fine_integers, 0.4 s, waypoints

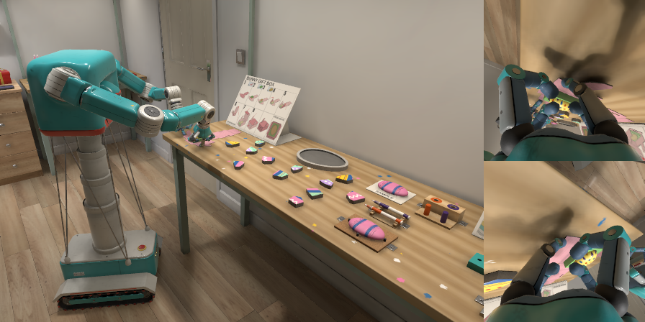R 513 -22 19, -12 44 -89, -22 86 45, 11, tips 0 -5 126, 19 0 91, 0 19 91, -19 0 91. L 429 128 19, 23 -38 -90, -21 88 -43, 9, tips 0 3 125, 19 0 91, 0 -20 91, -20 0 91. Base. Camera 514 -1501 615, 12 90 -42, 99 -13 1
51291,-2190,1912,3813,-29732,-7149,1083,0,-492,12576,1922,0,9100,0,1932,9098,-1934,0,9108,42913,12821,1934,-3797,28682,-6222,889,0,273,12464,1935,0,9060,0,-1956,9097,-1952,0,9129,0,0,0

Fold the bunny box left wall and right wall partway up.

51174,-1908,3027,3823,-29713,-7215,0,0,196,12209,1908,0,9129,0,1977,9101,-1944,0,9124,43159,12499,3075,-3768,28646,-6275,359,0,-321,12138,1947,0,9053,0,-1963,9089,-1963,0,9121,-6,0,2
